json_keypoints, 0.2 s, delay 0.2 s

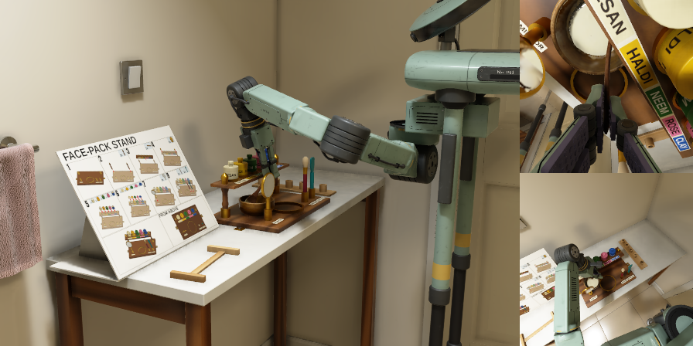R 587 144 922, -17 -29 -94, 83 -55 2, 4. Base. Camera -208 1742 1324, 45 -87 -22, -89 -46 0
{"arm": {"points": [608.2, 179.0, 1034.8, 577.6, 150.6, 921.7, 597.3, 137.6, 922.1]}, "base": [0.0, 0.0, 0.000]}

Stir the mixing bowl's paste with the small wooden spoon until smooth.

{"arm": {"points": [604.4, 181.0, 1034.8, 561.2, 156.2, 925.1, 579.1, 147.3, 922.0]}, "base": [-0.1, 0.2, 0.000]}
